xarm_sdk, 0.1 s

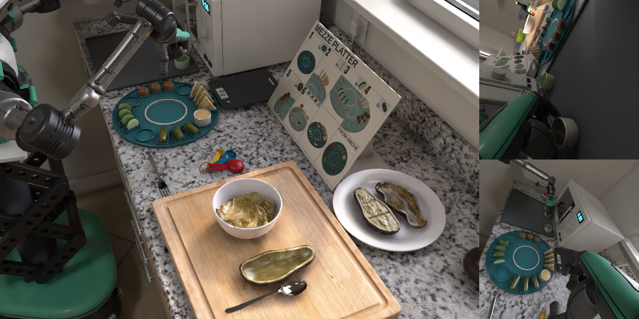R 472 -330 290, 0 0 -100, 50 87 0, 29, tips 16 16 107, 16 78 108, 6 43 75, -10 41 66, -21 39 59. L 626 276 33, 39 -2 -92, 4 100 -1, 28, tips 15 -17 124, 15 -76 125, 7 -44 68, -10 -40 60, -21 -39 54. Base. Camera 211 -1401 973, 29 68 -67, 92 -39 0
right.set_servo_cartesian([471.7, -330.4, 290.0, -179.7, -0.1, 150.1])
right.set_gripper_position(260)
right.move_thumb(15.6, 16.2, 107.2)
right.move_index(16.4, 77.8, 107.7)
right.move_middle(6.1, 43.2, 74.6)
right.move_ring(-9.7, 40.6, 65.7)
right.move_little(-21.4, 38.9, 59.3)
left.set_servo_cartesian([626.3, 275.8, 32.5, -179.6, 22.7, 178.1])
left.set_gripper_position(248)
left.move_thumb(15.1, -16.9, 124.2)
left.move_index(15.1, -75.7, 125.4)
left.move_middle(6.5, -44.0, 67.9)
left.move_ring(-9.7, -39.8, 60.0)
left.move_little(-20.9, -39.5, 54.5)
base.move(0.0, 0.0, 0.0)

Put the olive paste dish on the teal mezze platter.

right.set_gripper_position(257)
right.move_thumb(15.3, 16.8, 107.1)
right.move_middle(6.1, 43.2, 74.2)
right.move_ring(-9.7, 40.6, 65.0)
right.move_little(-21.2, 38.9, 58.8)
left.set_servo_cartesian([624.3, 275.6, 47.1, -179.6, 22.7, 178.1])
left.set_gripper_position(118)
left.move_thumb(16.0, -31.7, 122.1)
left.move_index(16.4, -61.5, 123.2)
left.move_middle(6.5, -44.0, 66.3)
left.move_ring(-9.8, -40.8, 57.6)
left.move_little(-20.8, -39.5, 53.4)
base.move(0.1, 0.0, 0.0)
